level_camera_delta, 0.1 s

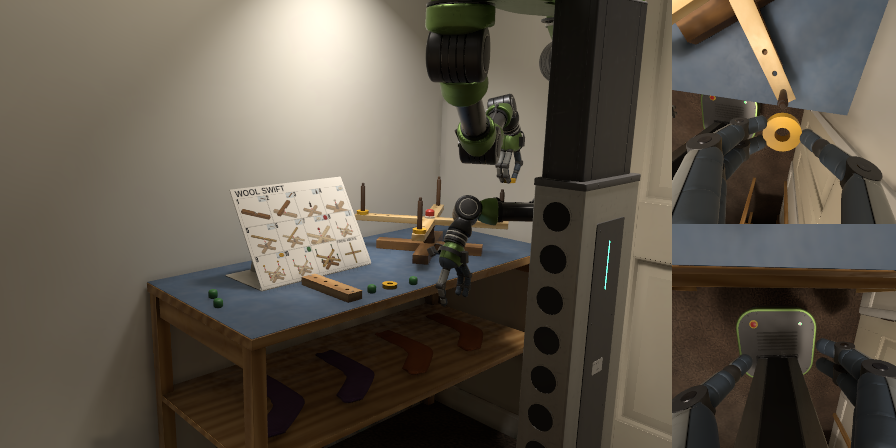R 325 559 1638, 6 100 4, 69 -7 72, 69, tips 0 -44 146, 12 43 147, -12 43 146. L 565 283 2011, 0 100 0, 72 0 70, 34, tips 0 26 145, 12 -26 147, -12 -26 147. Base. Camera 1351, 0 21 98, 100 0 0

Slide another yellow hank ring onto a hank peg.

R500500500500500500501t500500500i500500500m500500500 L490510508500500500485t500492498i500509498m500507498 B500500500
